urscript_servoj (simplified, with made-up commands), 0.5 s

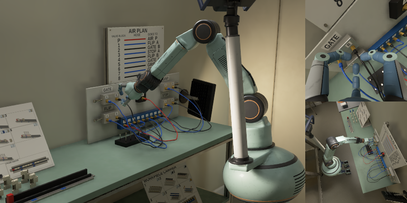R joints -17 21 109 58 -30 115, 647 91 231, 86 -17 -47, -50 -29 -81, 23, tips 0 -20 133, 17 10 133, -17 10 133. Torso joints 275. Base. Camera -790 1548 659, 63 -74 -21, -76 -65 1
servoj([-0.2936, 0.3706, 1.8996, 1.0100, -0.5302, 2.0116])
rq_move(213)
set_thumb([0.000, -0.020, 0.133])
set_index([0.017, 0.010, 0.133])
set_middle([-0.017, 0.010, 0.133])
set_torso([0.275])
set_base([0.000, 0.000, 0.0000])

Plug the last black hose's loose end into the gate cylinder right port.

servoj([-0.3902, 0.0518, 2.2062, 1.1571, -0.5910, 1.9139])
rq_move(214)
set_middle([-0.017, 0.009, 0.132])
set_base([0.000, 0.000, -0.0001])
